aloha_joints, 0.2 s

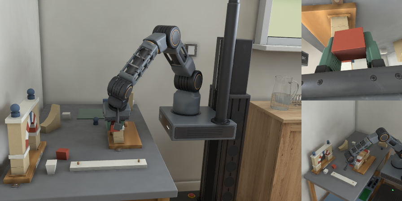R joints -44 40 88 -23 70 -43, 444 279 119, 8 -44 -89, 99 17 0, 40. Torso joints 466. Base. Camera 504 1375 510, -18 -95 -25, -98 17 5
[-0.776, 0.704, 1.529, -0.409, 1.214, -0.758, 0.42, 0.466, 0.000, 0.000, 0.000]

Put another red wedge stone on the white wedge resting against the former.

[-0.760, 0.626, 1.569, -0.509, 1.405, -0.714, 0.00, 0.466, 0.000, 0.000, 0.000]
